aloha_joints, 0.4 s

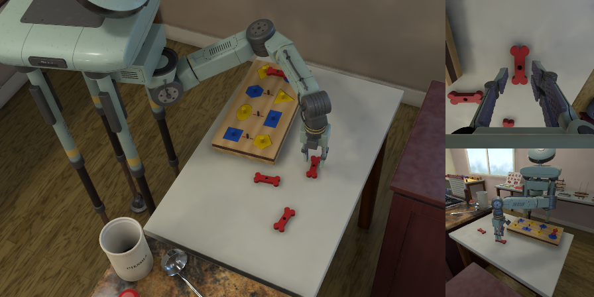R joints -32 105 86 92 -105 -93 35, 744 -144 54, 0 0 -100, 99 -10 0, 40. Torso joints 618. Base. Camera 850 -1255 1501, -22 59 -78, 97 22 -10
[-0.556, 1.833, 1.508, 1.603, -1.835, -1.624, 0.609, 0.33, 0.618, 0.000, 0.000, 0.000]

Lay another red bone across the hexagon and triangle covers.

[-0.558, 1.791, 1.536, 1.628, -1.792, -1.593, 0.595, 0.10, 0.618, 0.000, 0.000, 0.000]
